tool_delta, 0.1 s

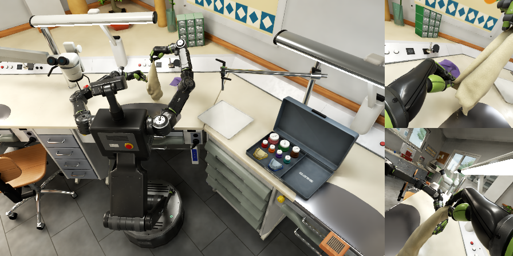R -320 896 1517, -61 79 -10, -79 -61 5, 0, tips 13 59 117, 23 51 123, 4 42 118, -10 43 56, -22 42 51. L -402 1070 1551, 79 54 -28, -40 13 -91, 0, tips 16 -45 125, 26 -50 126, 6 -47 125, -10 -43 56, -22 -42 51. Base. Camera 1235, -4 71 70, 100 6 0

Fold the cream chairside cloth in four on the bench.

R490496497497494506500t506514491i497488494m501498499r500500500l501499501 L498500473510492503500t503463480i491520490m498517488r500500500l500500500 B500500500
